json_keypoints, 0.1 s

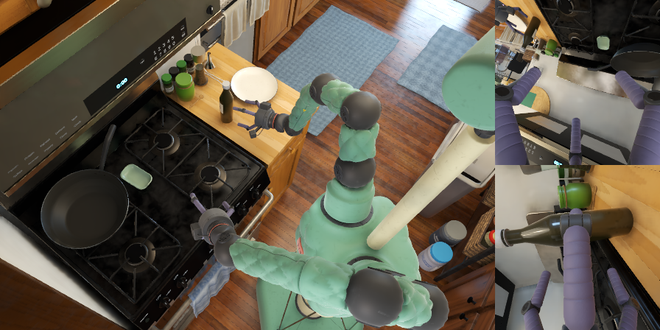R 314 -653 102, 81 -54 -22, -44 -31 -85, 102. L 479 -123 388, 22 -73 -65, 44 67 -60, 102. Camera 454 335 1485, -9 -47 -88, -99 13 3
{"right": {"points": [216.5, -587.8, 128.9, 340.4, -634.1, 154.0, 287.3, -671.5, 50.8]}, "left": {"points": [452.9, -35.3, 466.1, 506.0, -81.8, 351.5, 452.7, -163.4, 424.8]}}

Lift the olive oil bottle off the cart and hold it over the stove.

{"right": {"points": [251.8, -614.7, 110.9, 375.7, -661.2, 135.8, 322.3, -698.5, 32.6]}, "left": {"points": [449.9, -50.4, 471.3, 511.3, -93.7, 359.6, 439.1, -173.2, 417.4]}}
